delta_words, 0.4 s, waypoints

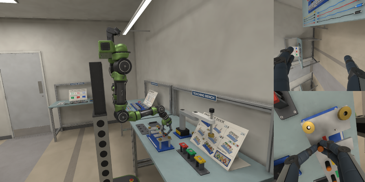R 228 594 1192, -8 100 1, -100 -8 0, 5, tips 0 -12 144, 12 9 147, -12 10 147. L -318 388 1898, -19 58 79, 13 82 -56, 126, tips 0 75 145, 12 -74 147, -12 -74 147. Base. Camera 1522, -1 16 99, 100 6 0

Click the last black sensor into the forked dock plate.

R up 16 away 5 tipaway 0 open 11t500493500i500508500m500508500 L left 1 B500500500
